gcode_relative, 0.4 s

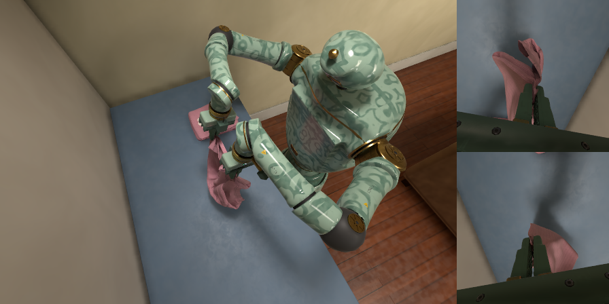R 506 -82 311, 24 2 -97, -97 -6 -24, 5. L 496 82 310, 23 3 -97, 97 7 23, 5. Base. Camera 600 319 971, -16 -43 -89, -92 38 -2

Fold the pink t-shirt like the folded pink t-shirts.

T1 G91 G1 X-0.1 Y0.0 Z5.7 A0.0 B-0.6 C0.0 S6.1
T2 G91 G1 X0.0 Y0.4 Z4.5 A-0.1 B-0.6 C0.0 S0.0
